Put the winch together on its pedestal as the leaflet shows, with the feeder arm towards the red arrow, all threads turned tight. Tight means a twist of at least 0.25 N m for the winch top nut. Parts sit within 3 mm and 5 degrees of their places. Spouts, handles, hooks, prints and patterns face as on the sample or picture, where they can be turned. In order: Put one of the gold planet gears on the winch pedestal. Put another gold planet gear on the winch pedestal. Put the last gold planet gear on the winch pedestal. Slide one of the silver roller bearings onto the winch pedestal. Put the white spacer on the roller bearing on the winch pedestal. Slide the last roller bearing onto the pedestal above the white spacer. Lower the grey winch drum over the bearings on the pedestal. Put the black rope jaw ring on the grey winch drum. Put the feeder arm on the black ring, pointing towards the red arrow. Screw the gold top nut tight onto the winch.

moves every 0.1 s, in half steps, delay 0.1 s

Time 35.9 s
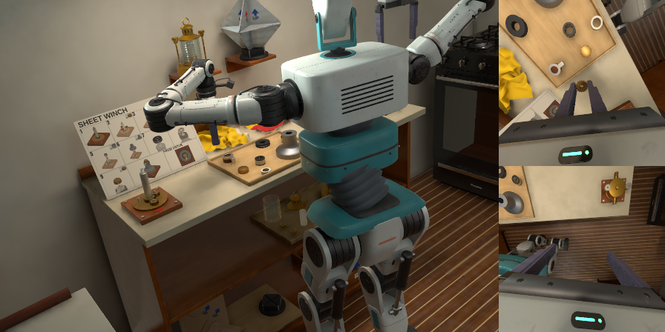C526 R624609695500600500591500541128e674568646 L449665649500600500514500401028e427609576

L413478438e499488424
L413478438
L413478438
L412476439
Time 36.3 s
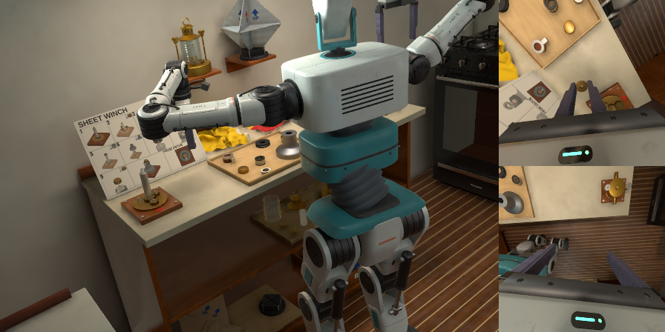C526 R624609694500600500591500541128e674569646 L432660637500600500514500401028e427608563

L412476439
L413476438
L413478438
L413480438
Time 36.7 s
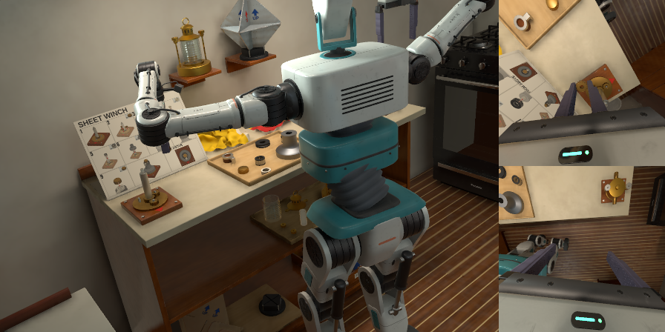C526 R624609695500600500591500541128e674568646 L410654622500600500514500401028e429608550

L414488440
L415504442
L433532452
L459564471
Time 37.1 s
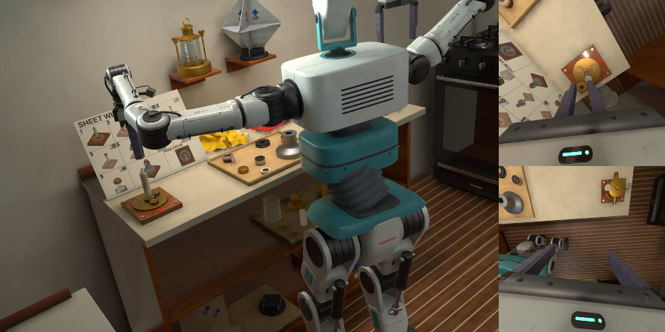C526 R624609694500600500591500541128e674568646 L394653610500600500514500401028e429608548

L480586487
L493594496
L500590500
L501582501
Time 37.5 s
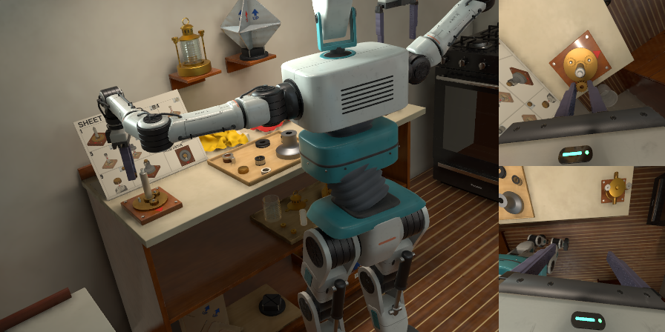C526 R624609695500600500591500541128e674568646 L388673606500600500514500401028e431609544

L501560501
L500532500
L500512500
hold
